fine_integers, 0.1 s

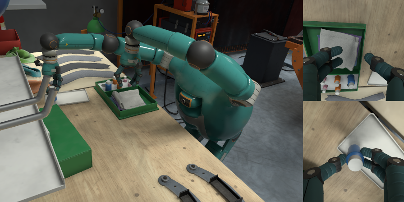R 677 -368 72, 5 -8 -100, -84 -55 0, 23, tips 0 -20 145, 12 20 146, -12 22 146. L 427 -126 154, 8 -7 -99, 99 -12 9, 39, tips 0 29 145, 12 -28 146, -12 -28 146. Base. Camera 978 697 654, -56 -66 -51, -79 61 7
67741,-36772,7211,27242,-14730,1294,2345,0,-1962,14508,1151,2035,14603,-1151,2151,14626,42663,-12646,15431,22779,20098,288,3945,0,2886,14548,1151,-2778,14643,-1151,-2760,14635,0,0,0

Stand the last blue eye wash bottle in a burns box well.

67060,-36748,7561,27232,-14728,1286,894,0,-884,14102,1151,1158,14317,-1152,1176,14324,42662,-12646,15432,22779,20098,290,3935,0,2820,14543,1151,-2726,14634,-1151,-2772,14629,0,1,0
